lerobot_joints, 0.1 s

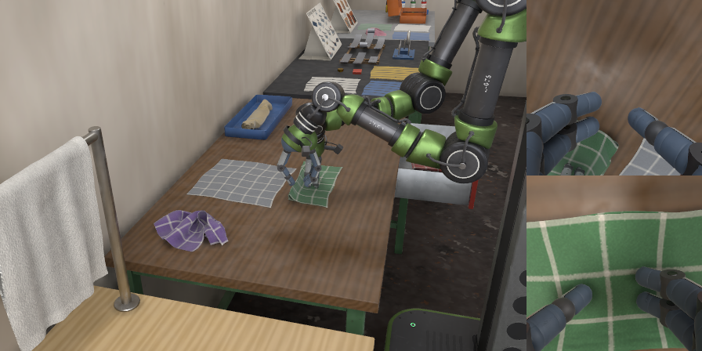R joints -32 18 71 -36 -109 -65, 503 -31 858, 0 0 -100, 0 100 0, 36, tips 0 -27 145, 12 26 146, -12 26 146. L joints -7 -2 116 -17 -78 -155, 497 201 972, 0 0 -100, 94 34 0, 22, tips 0 20 146, 12 -19 147, -12 -19 147. Torso joints 724. Base. Camera 223 1368 1585, 27 -85 -45, -96 -29 -3
{"right_j1.pos": -31.7, "right_j2.pos": 18.3, "right_j3.pos": 71.2, "right_j4.pos": -35.6, "right_j5.pos": -109.3, "right_j6.pos": -64.5, "right_grip.pos": 28, "right_thumb_x.pos": 0.0, "right_thumb_y.pos": -27.2, "right_thumb_z.pos": 145.4, "right_index_x.pos": 11.5, "right_index_y.pos": 25.8, "right_index_z.pos": 146.3, "right_middle_x.pos": -11.5, "right_middle_y.pos": 25.7, "right_middle_z.pos": 146.3, "left_j1.pos": -7.1, "left_j2.pos": -2.0, "left_j3.pos": 116.4, "left_j4.pos": -17.2, "left_j5.pos": -78.1, "left_j6.pos": -155.0, "left_grip.pos": 18, "left_thumb_x.pos": 0.0, "left_thumb_y.pos": 20.3, "left_thumb_z.pos": 145.7, "left_index_x.pos": 11.5, "left_index_y.pos": -19.0, "left_index_z.pos": 146.6, "left_middle_x.pos": -11.5, "left_middle_y.pos": -19.4, "left_middle_z.pos": 146.8, "t1.pos": 723.8, "forward.pos": 0.0, "left.pos": 0.0, "turn_left.pos": 0.0}

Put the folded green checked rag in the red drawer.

{"right_j1.pos": -31.7, "right_j2.pos": 18.4, "right_j3.pos": 70.8, "right_j4.pos": -35.6, "right_j5.pos": -109.1, "right_j6.pos": -64.4, "right_grip.pos": 22, "right_thumb_x.pos": 0.0, "right_thumb_y.pos": -22.2, "right_thumb_z.pos": 145.4, "right_index_x.pos": 11.5, "right_index_y.pos": 21.8, "right_index_z.pos": 146.3, "right_middle_x.pos": -11.5, "right_middle_y.pos": 21.6, "right_middle_z.pos": 146.3, "left_j1.pos": -7.1, "left_j2.pos": -1.9, "left_j3.pos": 116.3, "left_j4.pos": -17.2, "left_j5.pos": -78.2, "left_j6.pos": -155.0, "left_grip.pos": 18, "left_thumb_x.pos": 0.0, "left_thumb_y.pos": 20.2, "left_thumb_z.pos": 145.8, "left_index_x.pos": 11.5, "left_index_y.pos": -19.4, "left_index_z.pos": 146.7, "left_middle_x.pos": -11.5, "left_middle_y.pos": -19.1, "left_middle_z.pos": 146.7, "t1.pos": 723.6, "forward.pos": 0.0, "left.pos": -0.1, "turn_left.pos": 0.0}
